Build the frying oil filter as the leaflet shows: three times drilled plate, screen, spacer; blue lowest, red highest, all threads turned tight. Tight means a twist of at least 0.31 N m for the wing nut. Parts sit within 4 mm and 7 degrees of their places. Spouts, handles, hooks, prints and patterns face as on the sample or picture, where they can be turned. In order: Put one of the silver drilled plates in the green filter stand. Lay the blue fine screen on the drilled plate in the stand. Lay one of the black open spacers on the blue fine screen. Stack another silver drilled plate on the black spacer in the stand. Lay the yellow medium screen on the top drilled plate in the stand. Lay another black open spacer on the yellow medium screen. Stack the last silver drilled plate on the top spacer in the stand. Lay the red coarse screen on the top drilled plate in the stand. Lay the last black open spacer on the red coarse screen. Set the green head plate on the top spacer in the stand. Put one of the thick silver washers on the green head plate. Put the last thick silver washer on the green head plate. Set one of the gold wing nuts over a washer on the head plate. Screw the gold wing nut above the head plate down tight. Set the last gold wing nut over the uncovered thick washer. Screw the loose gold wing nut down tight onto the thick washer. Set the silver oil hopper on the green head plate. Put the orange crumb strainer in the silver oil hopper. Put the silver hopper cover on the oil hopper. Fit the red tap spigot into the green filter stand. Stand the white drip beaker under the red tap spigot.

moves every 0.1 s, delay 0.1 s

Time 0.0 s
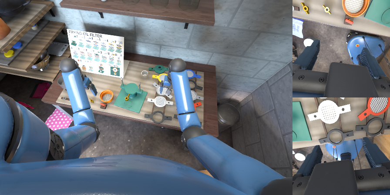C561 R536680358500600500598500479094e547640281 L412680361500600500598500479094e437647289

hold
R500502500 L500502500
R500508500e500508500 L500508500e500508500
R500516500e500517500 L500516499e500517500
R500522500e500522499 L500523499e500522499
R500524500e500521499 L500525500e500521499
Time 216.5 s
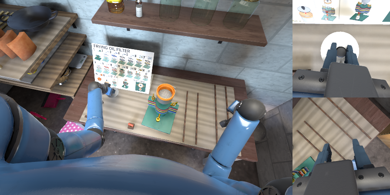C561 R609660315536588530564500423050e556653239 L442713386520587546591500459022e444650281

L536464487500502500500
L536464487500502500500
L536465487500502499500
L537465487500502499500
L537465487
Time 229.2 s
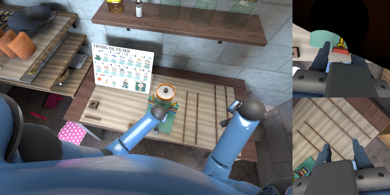C561 R609660315536588530564500423050e556653239 L519712330508597524594501465050e455653262

L499499499
L499491497
L498482495
L497477495
L494474495
L484470498
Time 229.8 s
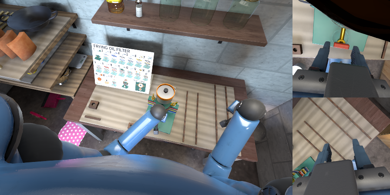C561 R609660315536588530564500423050e556653239 L518704328509597524594500465050e453653261

L472468502
L463469506
L457473508
L455475510
L456477511
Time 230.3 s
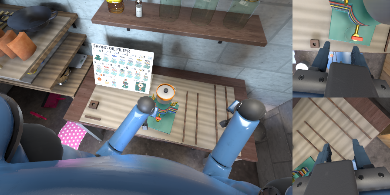C561 R609660315536588530564500423050e556653239 L500687330509597524593500464050e447654256

L459479511
L463482510
L472487508
L482492505
L491496502
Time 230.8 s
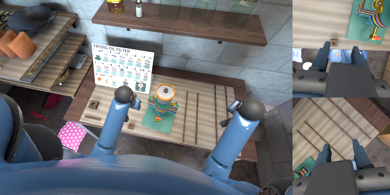C561 R609660315536588530564500423050e556653239 L481677336509597524593500464050e447654255

L497498501500500500500
hold
hold
R500501500 L500501500
R500504500e500504500 L500505500e500504500
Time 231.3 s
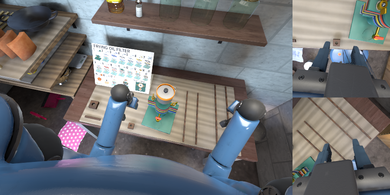C561 R609660315536588530564500423050e556653239 L479677336509597524593500464050e447654255

R500511500e500511500 L500511500e500511500
R500518500e500518499 L500518500e500518500
R500524500e499521498 L500523500e500521499
R500525500e499521498 L500525500e499521498
R500522500e499520498 L500523500e500520499
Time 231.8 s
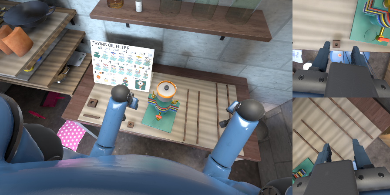C561 R609661315536588530564500423050e556654238 L479678336509597524593500464050e447654254

R500519500e500520500 L500520499e500520500
R500519500e500520500 L500518499e500520501
R500519500e500520500 L500519500e500520501
R500519500e500520500 L500520500e500520501
R500517500e501520501 L500518500e501520501
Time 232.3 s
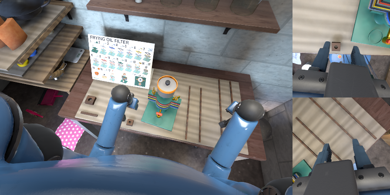C561 R609661315536588530564500423050e556654238 L479678336509597524593500464050e447654254

R500512500e502519504 L500512500e501519503
hold
hold
hold
R499501499
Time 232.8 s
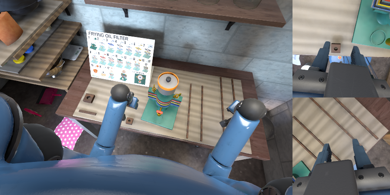C561 R609660315536588530564500423050e556653239 L479677336509597524593500464050e447654255

hold
R499501502500499500524
R494503509500496500500
R487507519501493499500
R479511529501489499500
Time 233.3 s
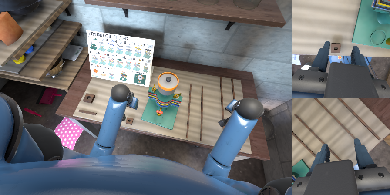C561 R606661319535588533568500427071e556653240 L479677336509597524593500464050e447654255

R473513537501485499500
R470514542501483499500
R469515544502482499500
R468515544502482500500
R468515544502482500500
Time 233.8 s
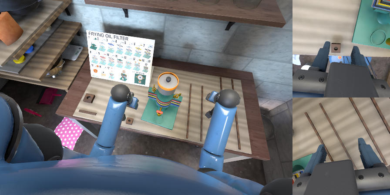C561 R590669342525586544588499452074e557653246 L479677336509597524593500464050e447654255

R467515544502482500500
R467515544502482500500
R467514545502482500500
R467514544503482500500
R468515543503482500500
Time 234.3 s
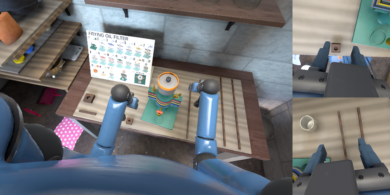C561 R573678367509585552599500484074e557650260 L479677336509597524593500464050e447654255

R468516543502482500500
R468517542502482501500
R469519540502482501500
R473521533502482500500
R480522524502484500500
